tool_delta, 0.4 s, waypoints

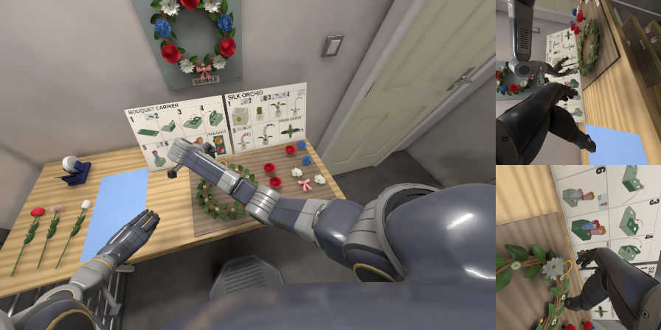R -145 597 430, 58 81 8, -47 26 84, 74, tips 15 2 124, 24 91 125, 6 91 125, -10 41 66, -21 39 60. L -355 574 134, -40 73 56, -75 10 -66, 96, tips 15 12 123, 21 -106 124, 4 -106 125, -13 -107 122, -28 -104 102. Base. Head -15 55. Camera 709, 0 82 57, 100 0 0

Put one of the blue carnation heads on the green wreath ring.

R382483579493495505501t500500500i500500500m500500500r500500500l500500500 L500499500500500500500 B500500500
